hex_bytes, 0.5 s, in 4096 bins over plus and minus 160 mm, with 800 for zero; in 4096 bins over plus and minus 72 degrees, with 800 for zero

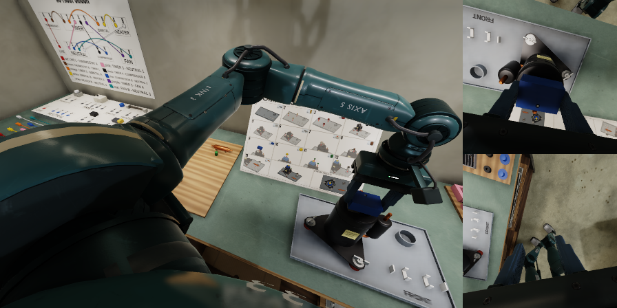R 470 276 -105, -1 100 -1, 12 -1 -99, 48. L 305 370 258, 0 100 0, -93 0 36, 59. Base. Head 48 41. Camera 554, 0 66 75, 100 0 0

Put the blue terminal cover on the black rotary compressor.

80080080080080080091380180188E80D7FB8005CC800800800800800
